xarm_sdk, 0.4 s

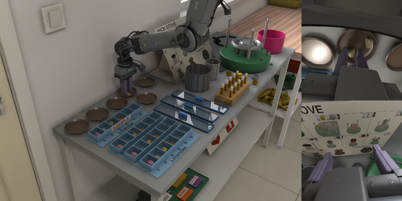R 349 -278 255, 48 -7 -87, 8 -99 12, 94. L 467 173 30, 0 0 -100, -7 -100 0, 21. Base. Camera -356 1075 739, 51 -67 -53, -80 -60 0
right.set_servo_cartesian([349.2, -277.5, 255.4, 171.9, -28.0, 8.3])
right.set_gripper_position(850)
left.set_servo_cartesian([466.7, 172.9, 30.4, -179.8, 0.2, -4.2])
left.set_gripper_position(186)
base.move(0.0, 0.0, 0.0)

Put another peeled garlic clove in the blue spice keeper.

right.set_servo_cartesian([349.5, -277.3, 255.6, 171.9, -28.0, 8.3])
left.set_servo_cartesian([466.4, 172.3, 24.8, -179.9, 0.0, -4.2])
base.move(-0.1, -0.1, 0.0)
